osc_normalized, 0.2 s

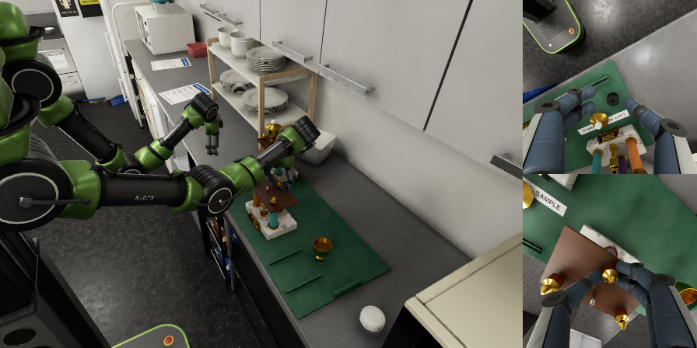R 675 1 1160, 0 0 -100, 63 -78 0, 18, tips 0 -18 145, 12 17 147, -12 15 147. L 567 342 1142, 0 0 -100, 55 84 0, 39, tips 0 28 145, 12 -28 147, -12 -28 146. Base. Camera 241 -701 1856, 36 70 -62, 89 -46 -1

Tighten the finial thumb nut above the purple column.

[0.000, 0.006, -0.004, 0.000, -0.013, -0.610, 0.99, 0.000, 0.048, -0.024, 0.000, -0.039, -0.017, 0.000, -0.040, -0.017, 0.000, 0.000, 0.000, 0.000, 0.000, 0.000, 0.38, 0.000, 0.000, 0.000, 0.000, 0.000, 0.000, 0.000, 0.000, 0.000, 0.000, 0.000, 0.000]
